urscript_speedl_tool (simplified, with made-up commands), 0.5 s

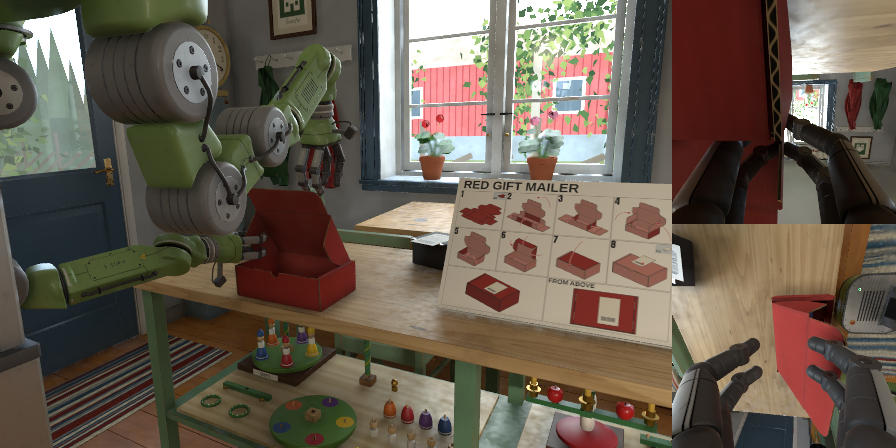R -36 139 1100, -1 99 14, -52 12 -84, 53, tips 18 -34 146, 18 35 147, -18 34 146, -18 -34 147. L -201 290 1177, 59 12 80, -80 -5 60, 0, tips 18 4 146, 18 -8 145, -18 -8 145, -18 5 145. Base. Camera 403, -1 21 98, 100 3 0

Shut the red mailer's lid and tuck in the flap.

right: speedl(in_tool([-0.212, 0.017, 0.026, -0.05, 0.14, 0.00]), a=5)
right: rq_move(148)
right: set_thumb([0.000, 0.000, 0.000])
right: set_index([0.000, 0.000, 0.000])
right: set_middle([0.000, 0.000, 0.000])
right: set_ring([0.000, 0.000, 0.000])
left: speedl(in_tool([0.000, 0.000, 0.000, 0.00, 0.00, 0.00]), a=5)
left: rq_move(255)
left: set_thumb([0.000, 0.000, 0.000])
left: set_index([0.000, 0.000, 0.000])
left: set_middle([0.000, 0.000, 0.000])
left: set_ring([0.000, 0.000, 0.000])
set_base([0.000, 0.000, 0.000])
